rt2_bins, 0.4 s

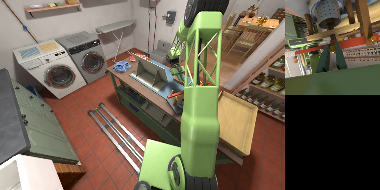R 674 24 202, -71 -52 -48, 59 -81 0, 16. Base. Camera 14 213 766, 61 15 -78, 24 -97 0

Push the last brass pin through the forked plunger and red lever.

0 118 120 126 130 125 128 234 128 128 128
